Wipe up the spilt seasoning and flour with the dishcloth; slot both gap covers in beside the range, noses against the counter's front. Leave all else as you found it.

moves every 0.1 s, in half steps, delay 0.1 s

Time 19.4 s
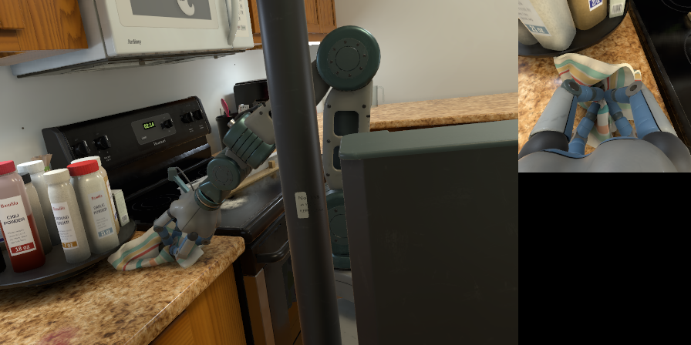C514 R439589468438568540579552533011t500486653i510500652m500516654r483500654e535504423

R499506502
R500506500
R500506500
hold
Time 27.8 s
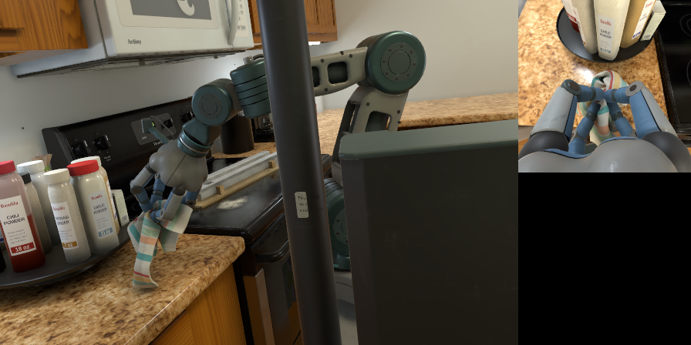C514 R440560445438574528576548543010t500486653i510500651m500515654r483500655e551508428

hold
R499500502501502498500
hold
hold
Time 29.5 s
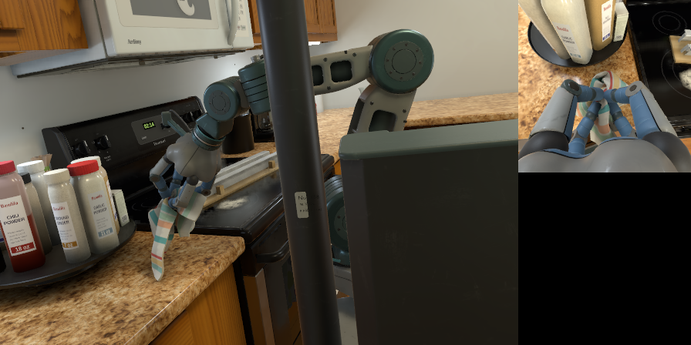C514 R447560466441571539581549533010t500486653i510500652m500515654r483500655e554507425

R532502616506522507500
R533502614505522509500
R533502614505522509500
R533502614506522507500
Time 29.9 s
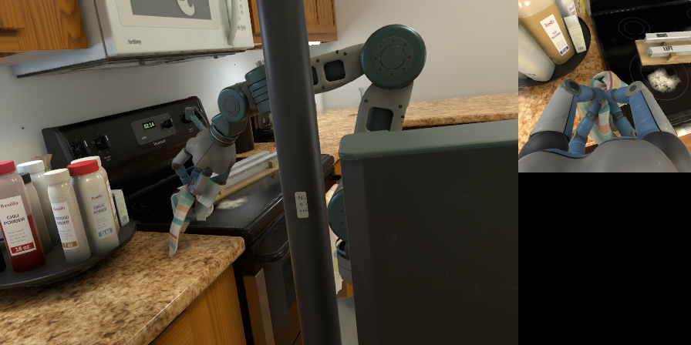C514 R454561491445567550583552521010t500486653i510500652m500515654r483500655e552505426

R531504613506522507500
R529510606506522507500
R527518594506520507500
R520532570504514506500
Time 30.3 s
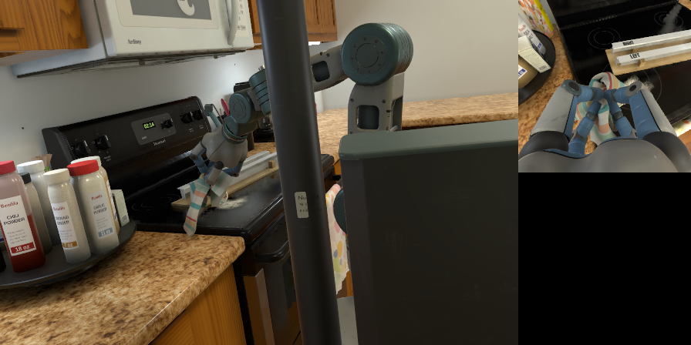C514 R460562512450563559583555512010t500486653i510500652m500515654r483500655e547503430

R513546548505510504500
R506564524
R502574507502504501500
R500574500
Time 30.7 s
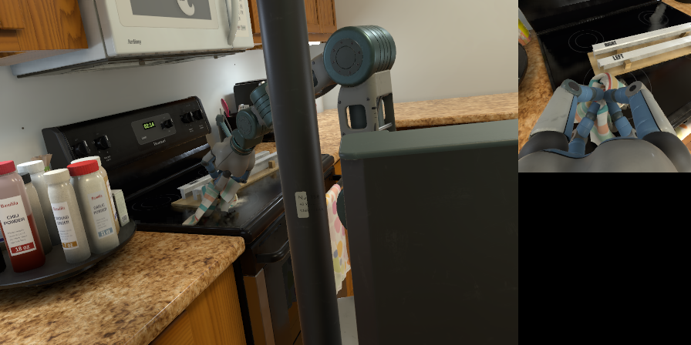C514 R463571524453560565582556507010t500486653i510500652m500515654r483500655e541503436

R502566501
R505552509
R512540518
R522526532
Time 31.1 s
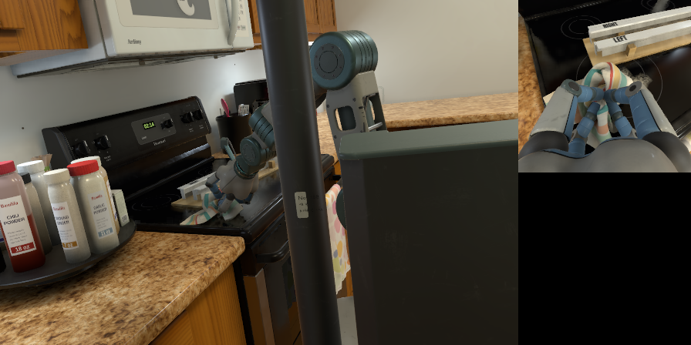C514 R463586525453560565582557507010t500486653i510500652m500515654r483500654e535504442

R532520545498500499500
R540518557
R544516562
R545516565
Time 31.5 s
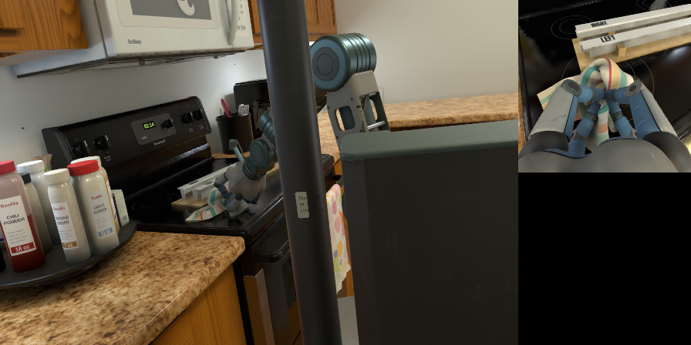C514 R469587534453559565582557507010t500486653i510500652m500514654r483500654e537505448

R545518567
R540518567
R535516565
R519516561
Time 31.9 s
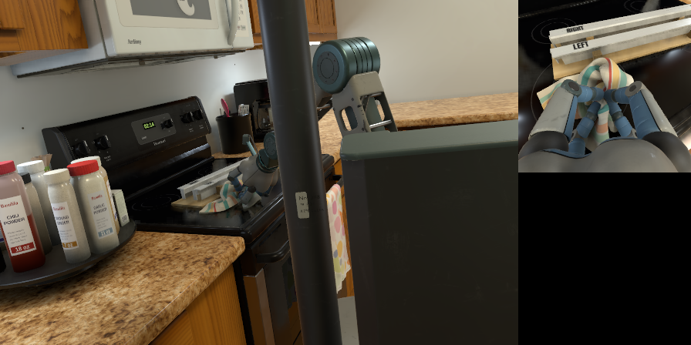C514 R477587546453559565582557507010t500486653i510500652m500514654r483500654e539507454

R502516556
R478518541
R459516523
R448516495
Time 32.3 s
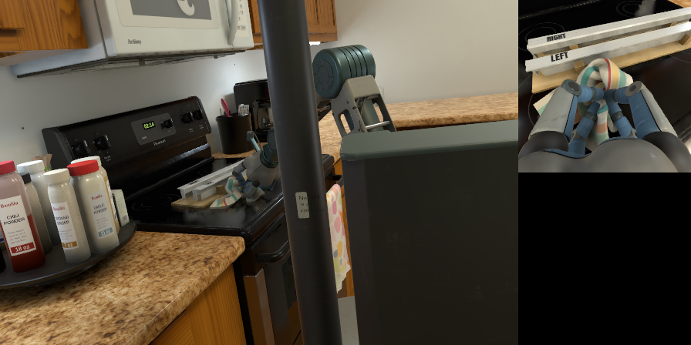C514 R478587557453559565582557507010t500486653i510500652m500514654r483500654e538510461

R443518469
R445516448
R449516439
R451516434
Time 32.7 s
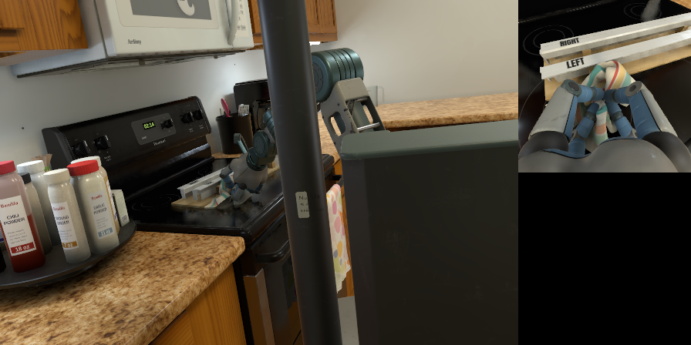C514 R468587553453559566582557507010t500486653i510500652m500514654r483500654e532510460

R452516430
R454516431
R456512431
R461502435
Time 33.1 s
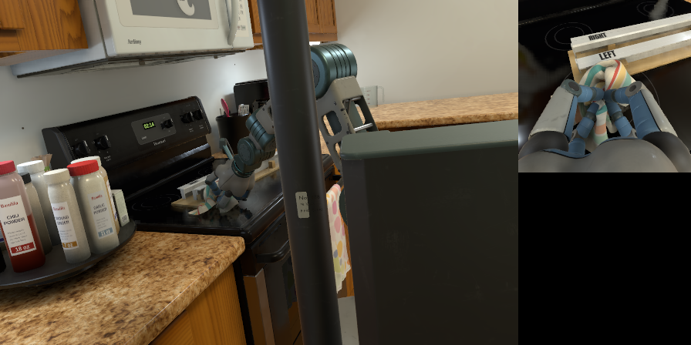C514 R459587540453559566582557507010t500486653i510500652m500514654r483500654e528508452

R468488438
R479464444m500469477
R487440450e531486459
R496428451500498500500
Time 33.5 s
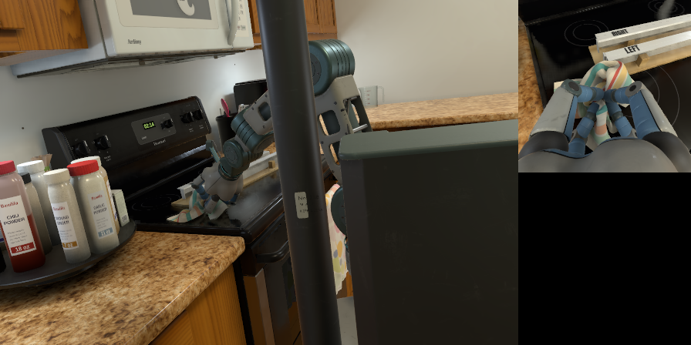C514 R452582526453560565582557507010t500486653i510500652m500515654r483500654e529505442

R498430450
R494442438498494499500
R487456424497488497500
R485470412497484497500
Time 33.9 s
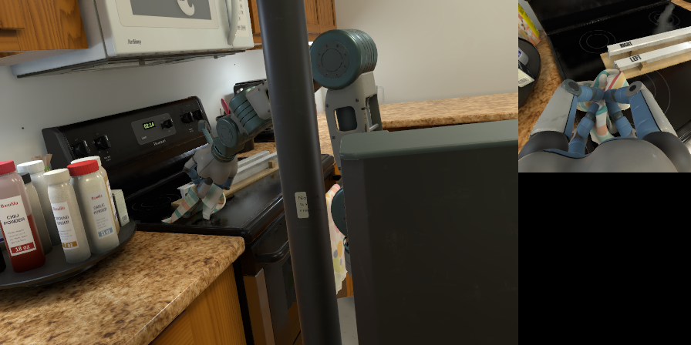C514 R451570516452560564582557509010t500486653i510500652m500515654r483500654e536503435

R479484400495482496500
R475492394495480496500
R476494392495480496500i474500480r534500476
R476496392496478494500
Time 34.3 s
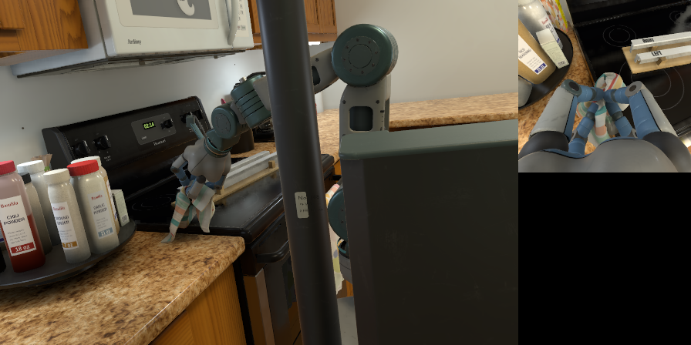C514 R447565493445563554582555519010t500486653i510500652m500515654r483500655e545504427

R477496394496478494500
R480496404495480496500
R483496418495484496500
R487496441497488497500
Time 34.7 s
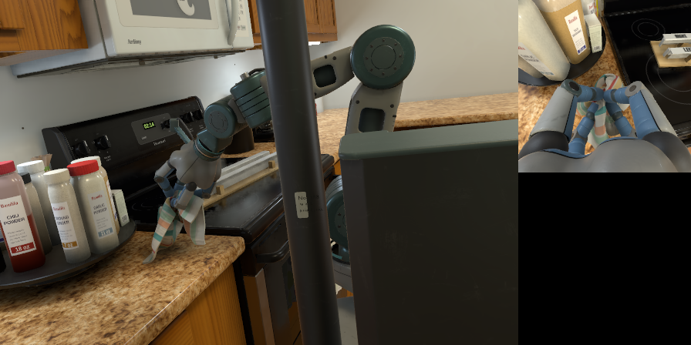C514 R443564474440566545580553528010t500486653i510500652m500515654r483500655e549505426

R491498462499492497500
R496500483
R498500493
R500500500500498500500
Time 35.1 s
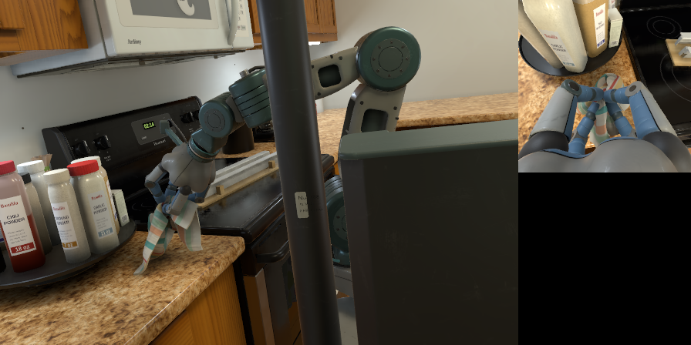C514 R441564465439568541579552532010t500486653i510500652m500515654r483500655e549506426

hold
hold
hold
hold
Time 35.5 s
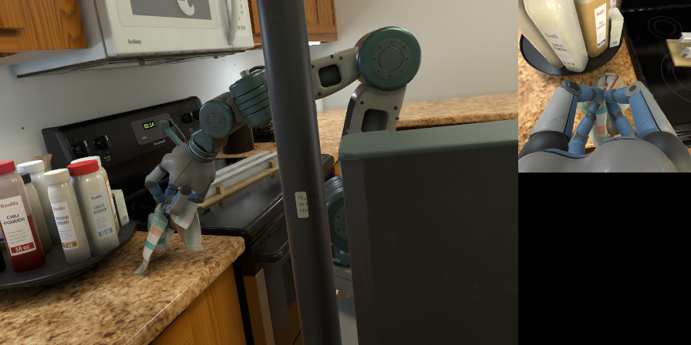C514 R441564465439568541579552533010t500486653i510500652m500515654r483500655e549506426

hold
hold
hold
hold
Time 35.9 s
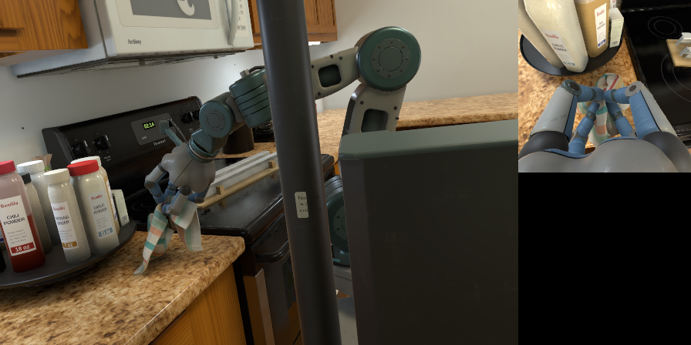C514 R441564465439568541579552533010t500486653i510500652m500515654r483500655e549506426

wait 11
R501508498
R501518498
R499532497
R498546499
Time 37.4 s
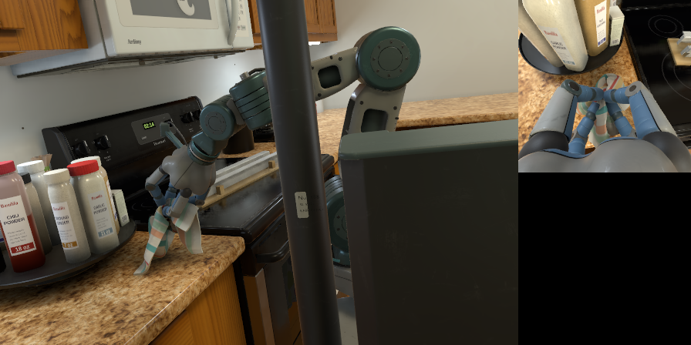C514 R441566464438568541579552533010t500486653i510500652m500515654r483500655e548506426

R498558499
R501564498
R501562498
R501554498498498499500
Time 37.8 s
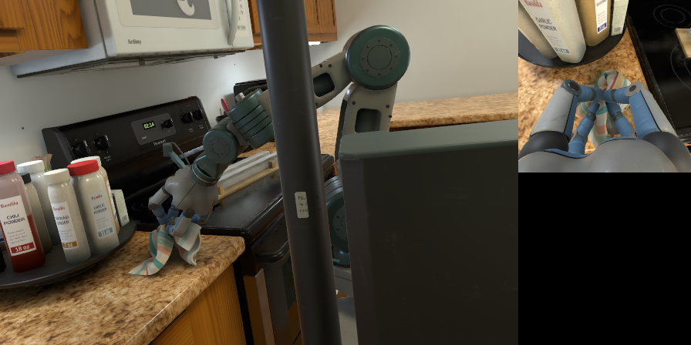C514 R440577464439568541579552533010t500486653i510500652m500515654r483500655e545505426

R501538498
R500524500500500500500e486496509
R500512500
hold
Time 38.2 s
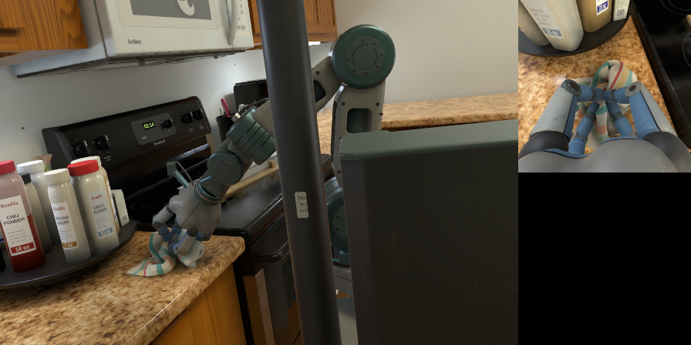C514 R440586464438568540579552533010t500486653i509500652m500515654r483500655e540504427

hold
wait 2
R500498500
R498496499t500517490
R497494501i475500481r533500476e503498510
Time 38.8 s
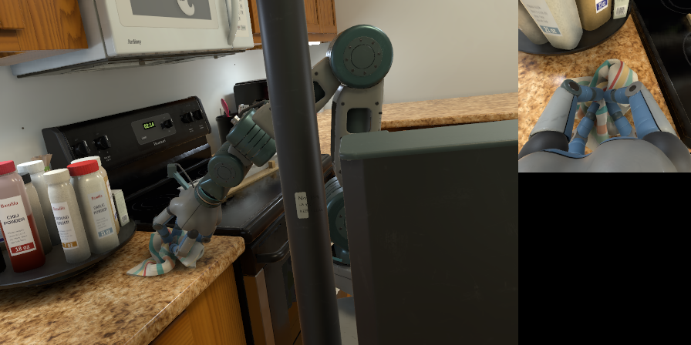C514 R440586464439568540579552533010t500486653i509500652m500515654r483500655e539504428

R497492501i475500482m500470478r533500477
R499490504t500511495i483500489m500477486r525500485
R497486501t500497501i503500500m500497497r505500496
R497486501t500487504i517500505m500511503r491500502
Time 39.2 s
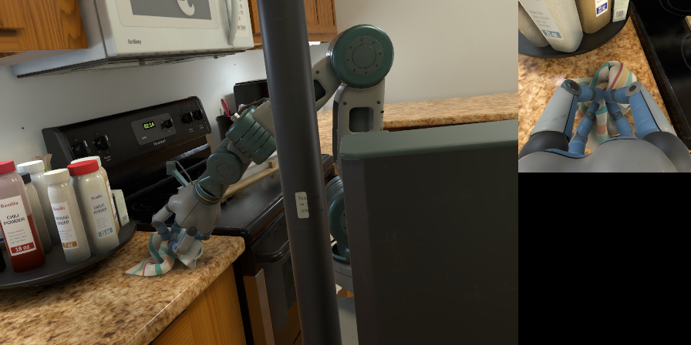C514 R440585464439568540579552533011t500485653i510500652m500515654r483500655e540504429

R499486504t500486504i519500506m500513503r489500502
R497488503t500481504i522500505m500519503r484500502
R497486503t500492501i511500502
R497486503t500491500i511500500m500511500r489500500
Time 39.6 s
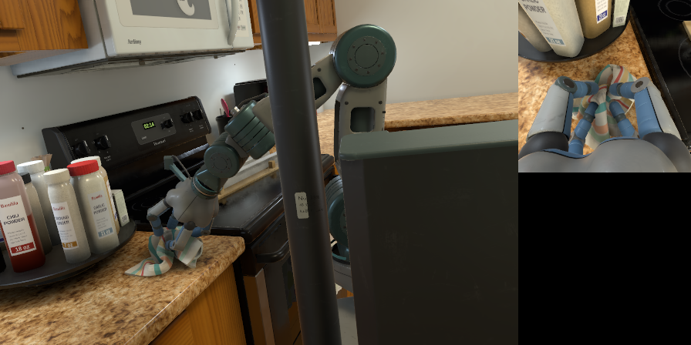C514 R439582465439568540579552533039t500470657i527500657m500528657r471500657e541504429

R497486503t500496500i506500500m500504500r495500500
R497488503t500492500i509500500m500506500r493500500
R497488503m500505500
R499488502
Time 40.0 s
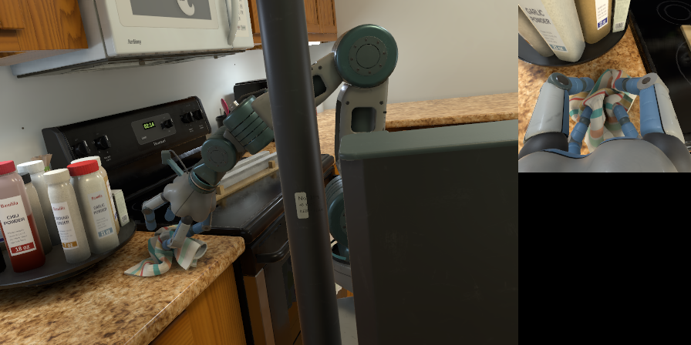C514 R438579465439568540579552533061t500460658i539500658m500539658r460500658e542504429

R497490501
R497492501
hold
hold
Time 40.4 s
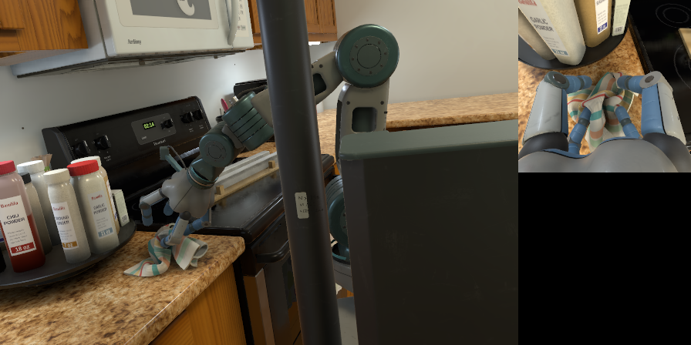C514 R438577466438568540579552533066t500458658i542500658m500542658r457500658e542504429

hold
hold
hold
hold
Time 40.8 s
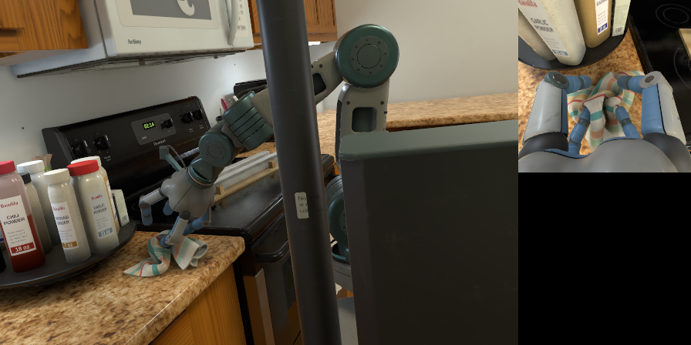C514 R438577466439568540579552533066t500458658i542500658m500543658r457500658e542504429

hold
R500498500
R500492500e501492503
R500478500e499478502
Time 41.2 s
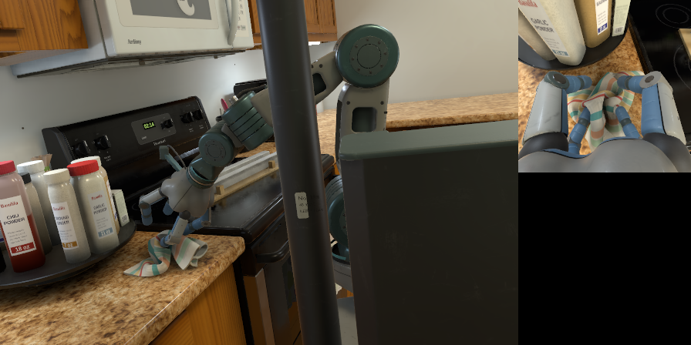C514 R438577466439568540579552533066t500458658i542500658m500543658r457500658e542504429

R502462501e502464501
R500450500e504458500
R500446500e504458500
R500452500e502458501
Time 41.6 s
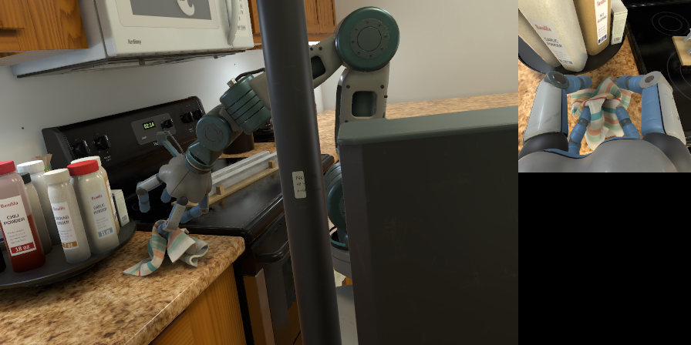C514 R438568466439568540579552533066t500458658i542500658m500543658r457500658e543498429

R500458500e498458499
R500466500e496456500
R501480498e494466500
R500494500
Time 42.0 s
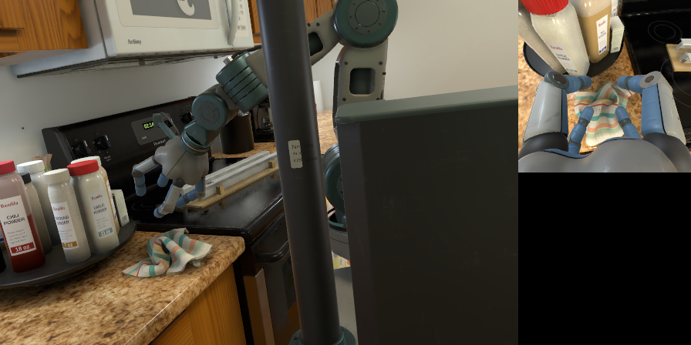C514 R438559466439568540579552533066t500458658i542500658m500543658r457500658e542487429

hold
hold
hold
hold
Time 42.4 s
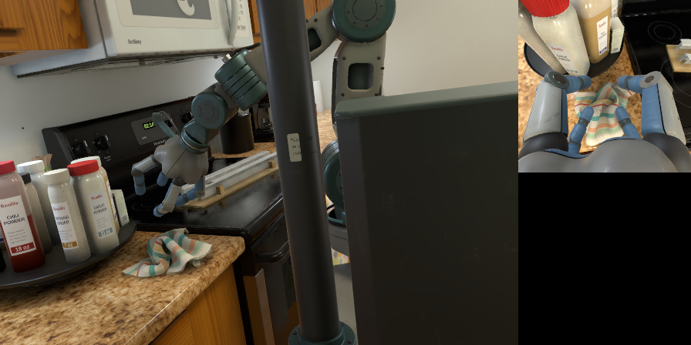C514 R438560466438568540579552533066t500458658i542500658m500543658r457500658e542487429

hold
B504500501
B513500502
B525500504
B537500507
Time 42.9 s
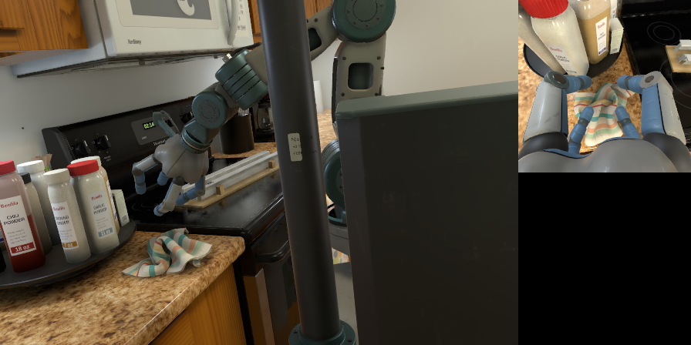C514 R438559467438568540579552533066t500458658i542500658m500543658r457500658e542487431

B547500509
B555501510
B560501511
B563501511
